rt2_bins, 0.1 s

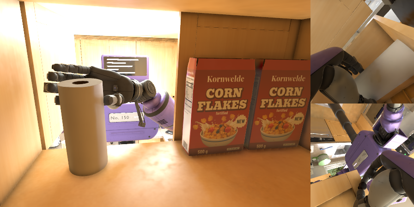R 463 -289 59, 5 100 0, -82 4 -57, 5, tips 29 61 194, 31 106 197, 11 79 110, -17 75 98, -39 74 89. L 982 -138 188, 97 -12 22, 13 99 -5, 105, tips 31 -25 219, 37 -144 221, 7 -168 219, -22 -169 213, -48 -170 185. Camera 1490 -53 310, -94 19 -27, 19 98 2

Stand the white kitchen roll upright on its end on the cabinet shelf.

0 128 128 128 128 128 128 255 128 128 128 128 128 128 128 128 128 128 128 128 128 128 128 128 128 128 128 128 128 118 127 133 129 128 122 128 128 124 128 128 126 128 128 126 127
